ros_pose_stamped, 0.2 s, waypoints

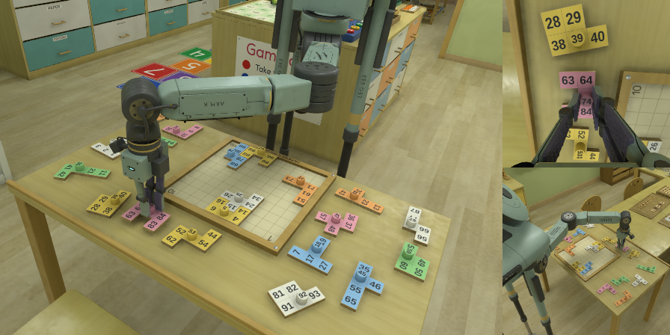R 820 -215 33, -1 0 -100, -99 14 1, 19. Base. Camera 1390 178 603, -79 -24 -56, -34 94 8
pose: {position: {x: 0.8200, y: -0.2147, z: 0.0332}, orientation: {x: 0.657, y: -0.753, z: -0.003, w: 0.001}}
gripper: {position: 0.0187}
base: {forward: 0.0000, left: 0.0000, turn_left: 0.000}

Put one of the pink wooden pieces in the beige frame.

pose: {position: {x: 0.8148, y: -0.2111, z: 0.0562}, orientation: {x: 0.667, y: -0.745, z: -0.003, w: 0.001}}
gripper: {position: 0.0113}
base: {forward: 0.0000, left: 0.0001, turn_left: 0.000}
